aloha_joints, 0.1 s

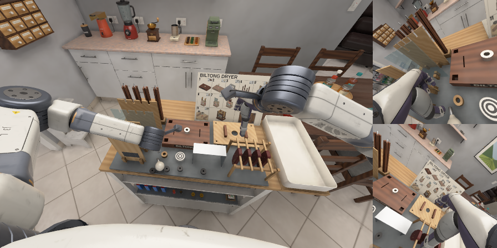R joints 72 45 -60 132 54 -103 73, 467 -141 337, 0 0 -100, 100 0 0, 96, tips 15 -12 123, 21 106 124, 4 106 125, -13 107 122, -28 104 102. L joints 84 41 -117 122 37 -88 128, 465 193 121, 0 0 -100, -82 -57 0, 38, tips 15 -10 125, 15 -82 126, 6 -44 75, -10 -41 66, -21 -39 60. Torso joints 864. Base. Head 6 50. Camera 127 8 692, 64 7 -76, 11 -99 0
[1.472, 0.719, -2.048, 2.137, 0.653, -1.543, 2.241, 0.39, 0.015, -0.010, 0.125, 0.015, -0.082, 0.126, 0.006, -0.044, 0.075, -0.010, -0.041, 0.066, -0.021, -0.039, 0.060, 1.264, 0.779, -1.055, 2.308, 0.941, -1.805, 1.274, 1.00, 0.015, -0.012, 0.123, 0.021, 0.106, 0.124, 0.004, 0.106, 0.125, -0.013, 0.107, 0.122, -0.028, 0.104, 0.102, 0.864, 0.000, 0.000, 0.000, 0.107, 0.867]

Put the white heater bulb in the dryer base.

[1.473, 0.715, -2.053, 2.137, 0.649, -1.544, 2.232, 0.40, 0.015, -0.010, 0.125, 0.015, -0.083, 0.126, 0.006, -0.044, 0.075, -0.010, -0.041, 0.066, -0.021, -0.039, 0.060, 1.264, 0.779, -1.055, 2.307, 0.941, -1.805, 1.274, 1.00, 0.015, -0.012, 0.123, 0.021, 0.106, 0.124, 0.004, 0.106, 0.125, -0.013, 0.107, 0.122, -0.028, 0.104, 0.102, 0.864, 0.000, 0.000, 0.000, 0.108, 0.867]
